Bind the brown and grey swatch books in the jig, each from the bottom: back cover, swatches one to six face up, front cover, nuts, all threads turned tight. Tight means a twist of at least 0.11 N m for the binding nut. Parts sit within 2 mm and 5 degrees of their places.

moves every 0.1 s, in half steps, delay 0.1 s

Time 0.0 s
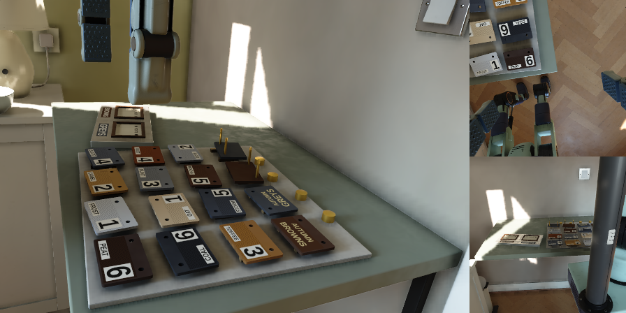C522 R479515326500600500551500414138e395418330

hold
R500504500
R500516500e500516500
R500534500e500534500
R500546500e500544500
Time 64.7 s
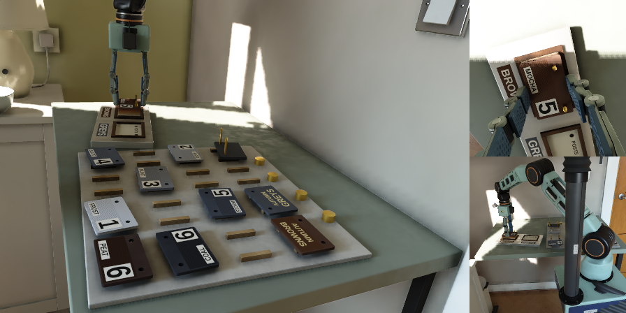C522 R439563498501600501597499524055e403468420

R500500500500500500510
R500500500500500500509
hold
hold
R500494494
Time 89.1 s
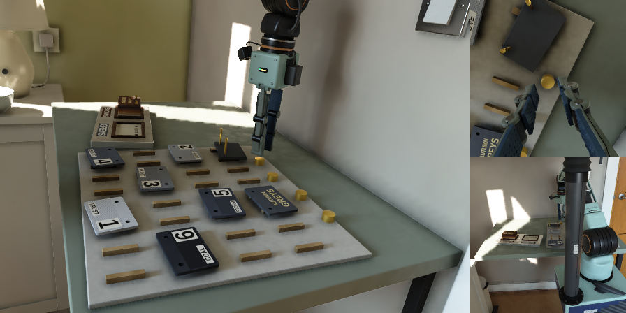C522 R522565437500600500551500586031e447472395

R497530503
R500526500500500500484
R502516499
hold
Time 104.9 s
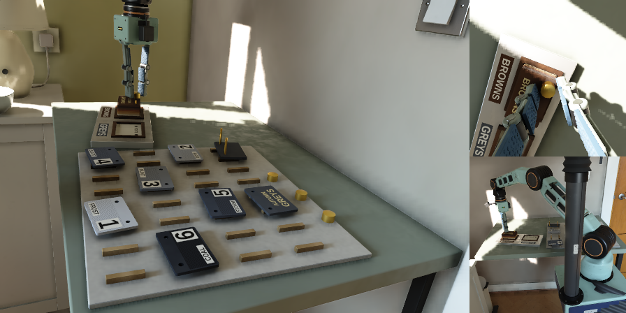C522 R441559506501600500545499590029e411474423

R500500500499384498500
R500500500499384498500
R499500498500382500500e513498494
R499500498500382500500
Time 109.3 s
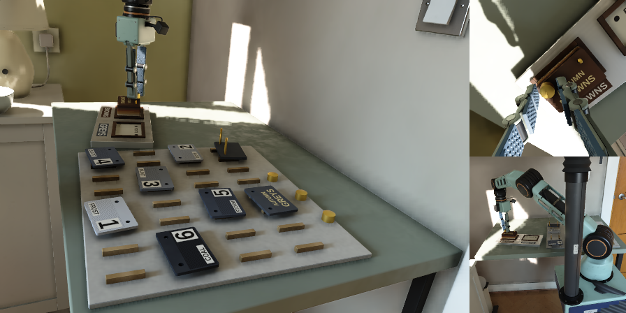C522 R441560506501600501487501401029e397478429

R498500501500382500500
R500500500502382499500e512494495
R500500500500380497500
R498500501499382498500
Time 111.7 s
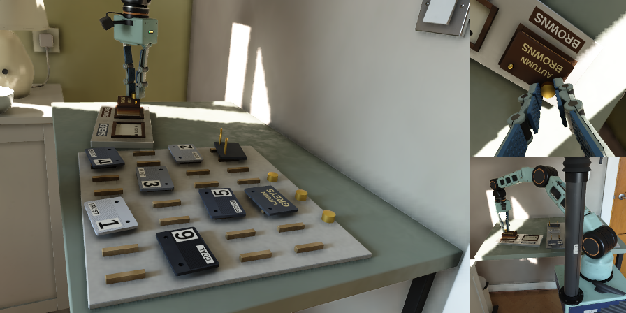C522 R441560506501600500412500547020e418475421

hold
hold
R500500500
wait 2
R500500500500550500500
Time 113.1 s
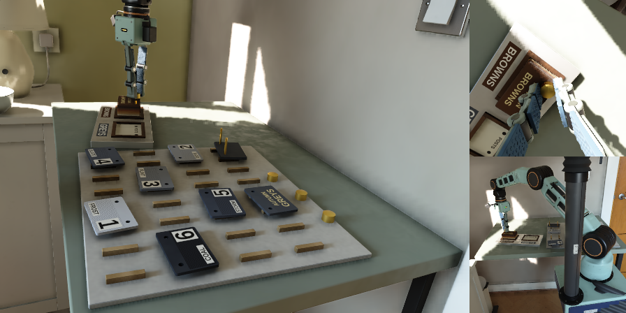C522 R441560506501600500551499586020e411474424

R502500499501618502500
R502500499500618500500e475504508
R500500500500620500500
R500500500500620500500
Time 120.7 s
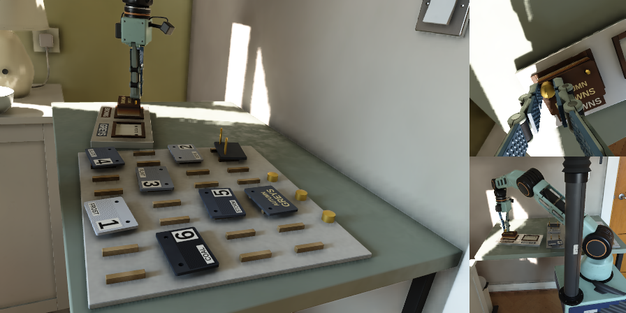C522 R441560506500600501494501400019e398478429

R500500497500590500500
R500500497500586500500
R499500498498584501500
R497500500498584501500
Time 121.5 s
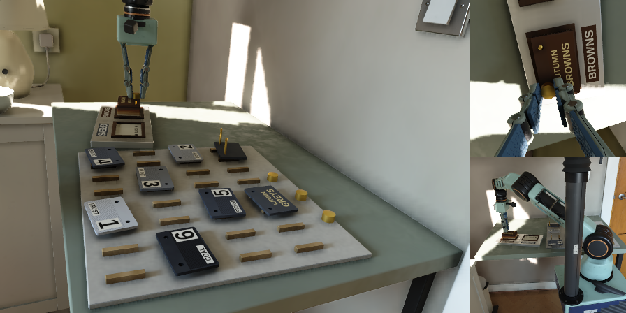C522 R441560505501600500405501470019e392481431

hold
R500500500500502500510
hold
hold
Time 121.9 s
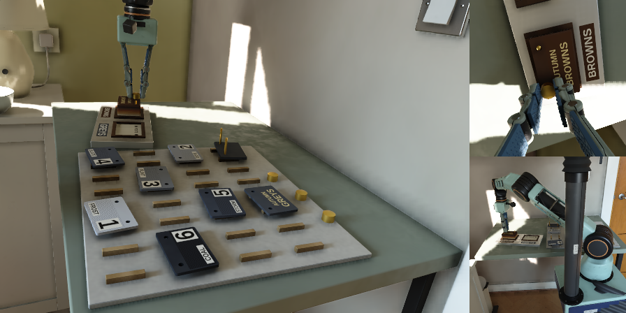C522 R441560506501600500404501472022e392481432

hold
R500496500
R500480500
R503464495500498500500
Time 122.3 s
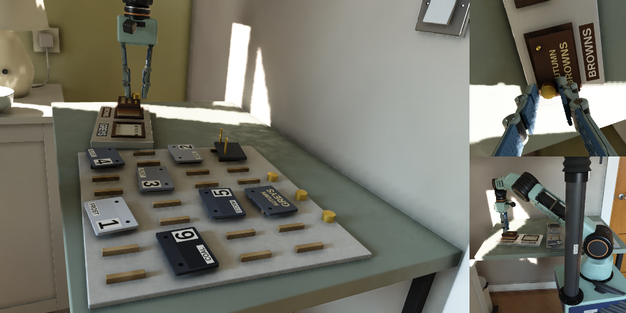C522 R441559506501600500404501472029e392481431

R525460474500496500500
R551466449500490500500
R569480433500478500500
R571494429500466500500
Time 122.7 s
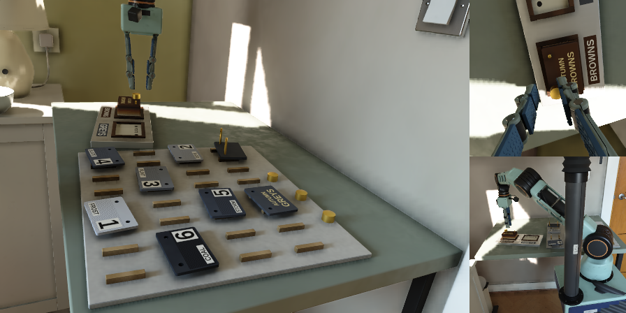C522 R448551498501600501406501467030e395474426

R573500428500454500500
R574500427500446500500
R576500425500440500500
R574500427500438500500e536480472
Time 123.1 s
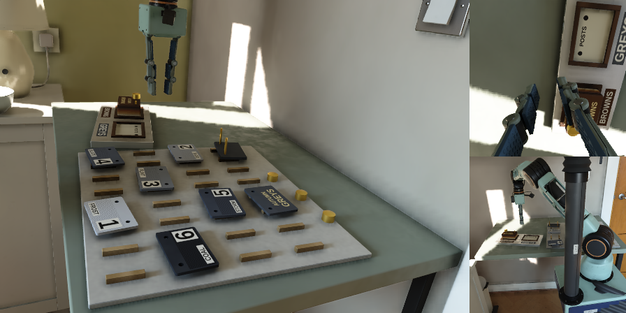C522 R462551484500600501420501440029e401468421

R574500427500436500500
R574500427499436498500
R573500428499438498500
R571500429502438499500
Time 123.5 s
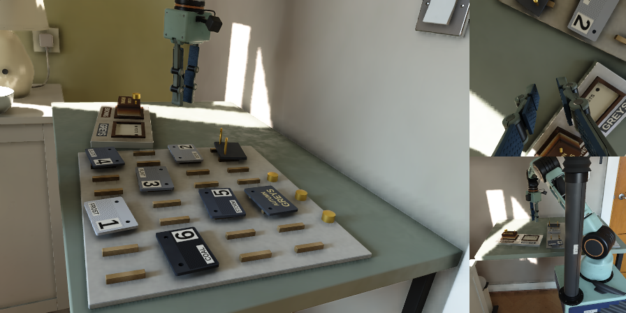C522 R480551465500600500462500408029e412463412

R574500427502438499500
R576498425499436498500
R574500429499438498500
R575500428499438498500
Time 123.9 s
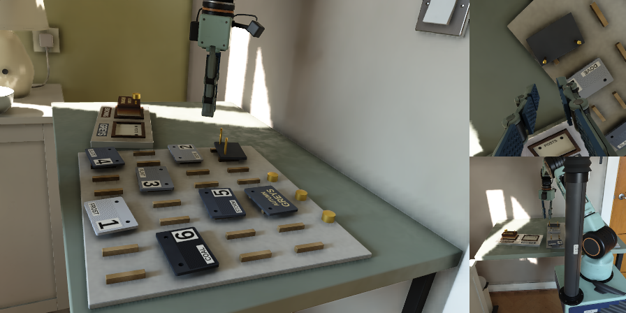C522 R494551451500600501502501400029e420462407

R573500428500438500500
R571504429500438500500e547510476
R575510428500438497500e549514477
R572518431500444497500e550516476
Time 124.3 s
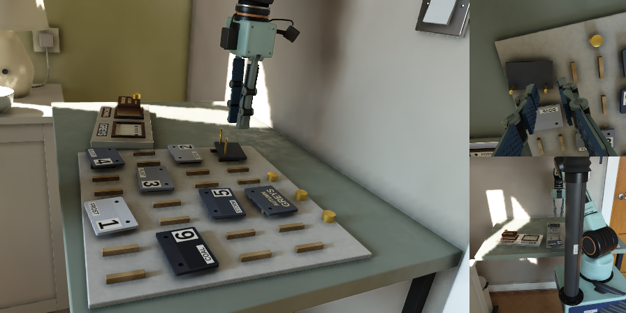C522 R511551435499600500548500412029e431463401

R566534436502454499500e550522479
R560548444500466500500e548526483
R537550463499480498500e533522493
R517542483500490497500
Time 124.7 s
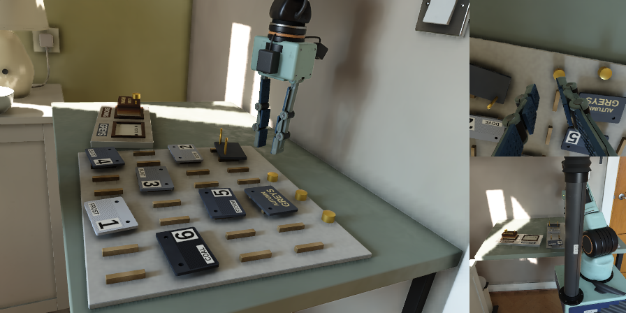C522 R526560420499600500576501435029e444469396

R503524497
hold
hold
hold
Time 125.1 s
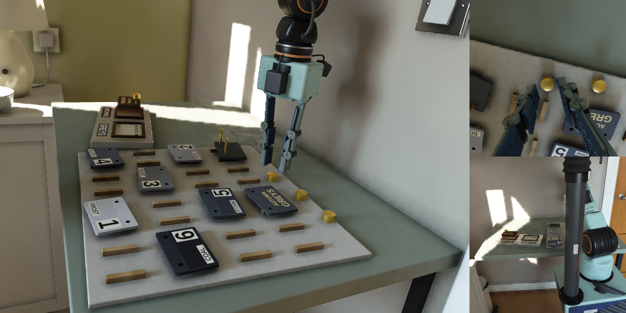C522 R527564418500600500578500437029e445470396

R500510500
R500522500500498500500
R500530500
R500526500500500500485
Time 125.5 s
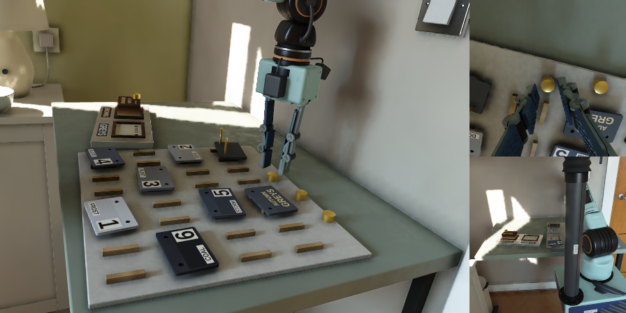C522 R527567419500600500578500438029e446471396

R500516500
hold
R500500500
hold
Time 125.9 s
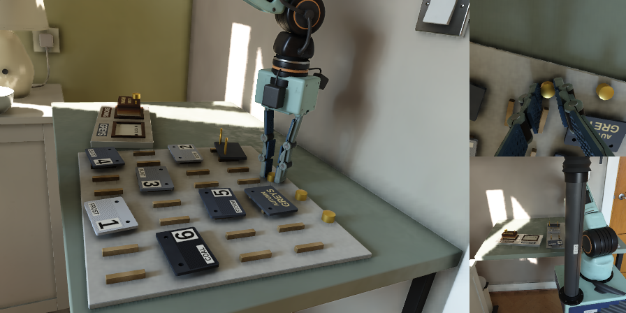C522 R527570419500600500578500438020e446472397

R500500500500500500494
R500496500
R498480501
R495458504500496500500
R482438516500482500500
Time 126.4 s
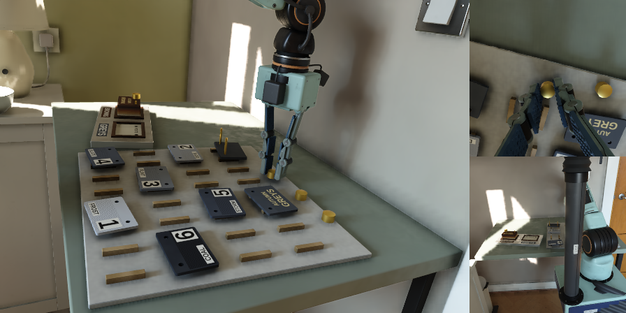C522 R527567419500600500578500438020e445471396

R463432531498466501500
R445446547498446501500
R431468558500426500500
R424488562500412500500
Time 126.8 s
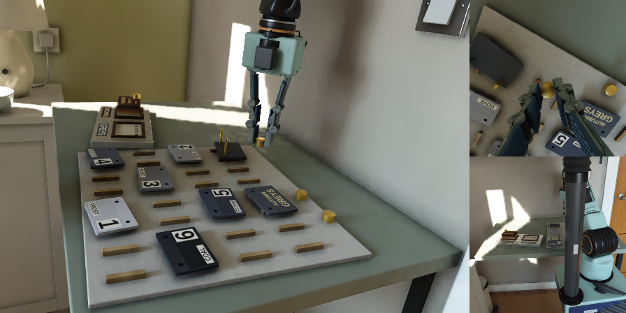C522 R516554428500600500596500474020e437463395

R422496566500406500500
R424500565500404500500e466482503
R424500565500402500500e470484505
R424500565500402500500e476488502
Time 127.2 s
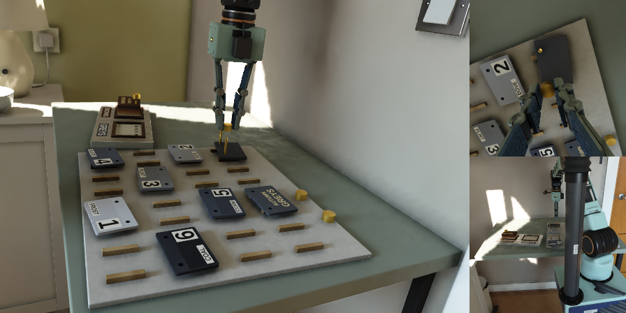C522 R501554441501600500593500536020e431459395

R424500565501402502500e479490502
R424500565501402502500
R425500563500404500500
R427500565500404500500
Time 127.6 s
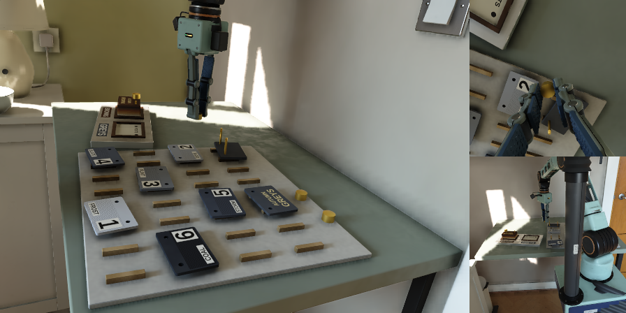C522 R484554456500600500543500590020e425457395

R425500566501404502500
R425500563501404502500
R424500565503404500500
R424500565503404500500
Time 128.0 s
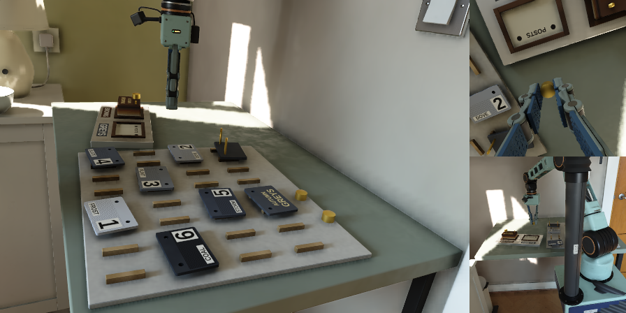C522 R466554472500600500463500593020e423457399

R424502565500410500500
R424500565500426500500
R428502561500446500500
R440502550501466502500e483516530
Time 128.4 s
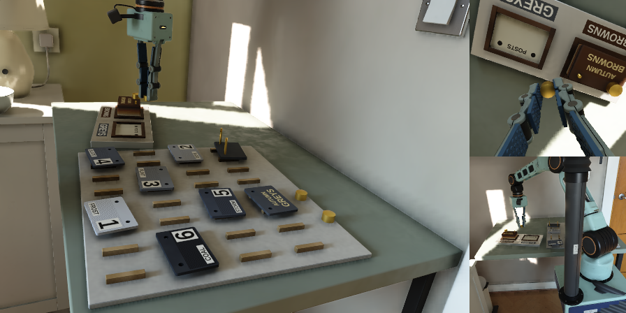C522 R451554485500600500422500562020e422460403

R460504534501484502500
R480504517
R494506505
R500506500
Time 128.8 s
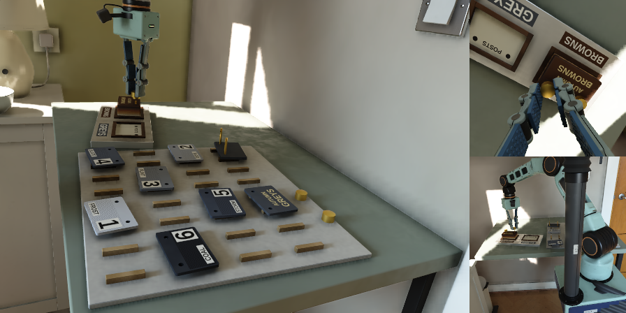C522 R444555491500600501415500552020e420463408

R502504499
R502504499
hold
R500502500
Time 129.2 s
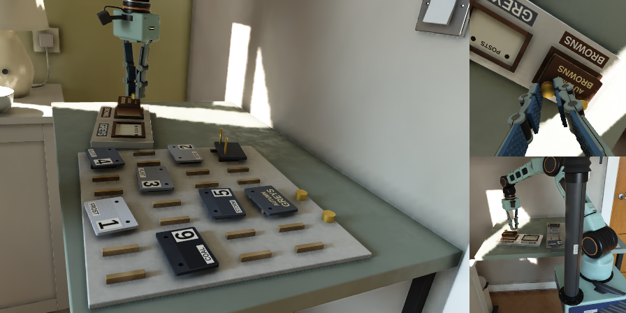C522 R444556491500600501415499553020e420463409

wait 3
R500500500
R500504500
R500508500
R501510502
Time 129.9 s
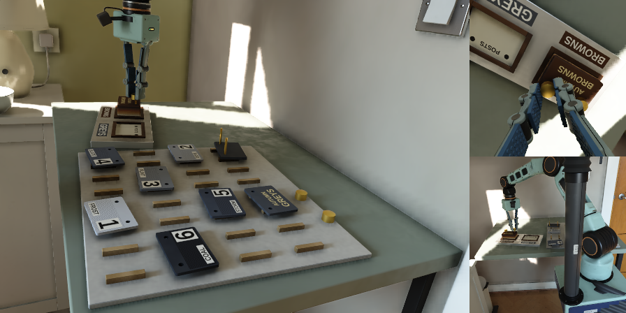C522 R444557491500600501415499553020e420463409

R501510502
R500510500
R499508498
hold
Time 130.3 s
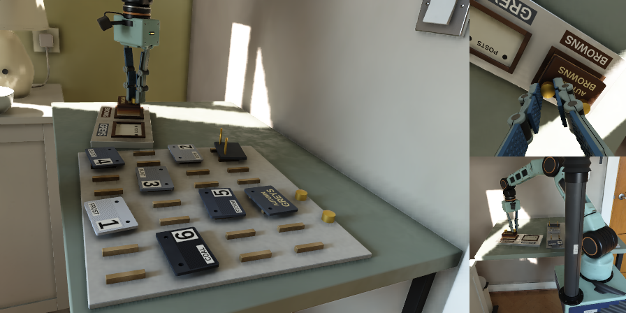C522 R444559491500600501415499553019e420464409

R500502500
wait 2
R500502500500530500500
R500502500500578500500
R500502500498610501500
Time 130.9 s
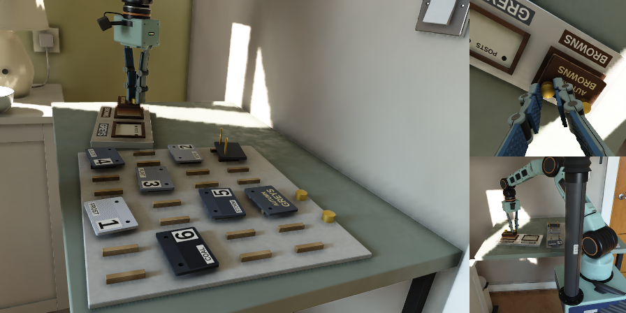C522 R444559492500600501420499560019e420464410

R500502500498620501500
R500502500500618500500
R500502500500618500500
R500502500498618501500e470500515
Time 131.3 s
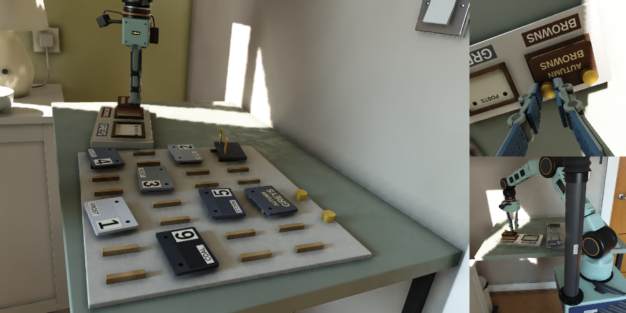C522 R444559492500600501493499600019e415463411

R500502500498618501500
R500502500497618500500
R500502500497618500500
R500502500498618501500
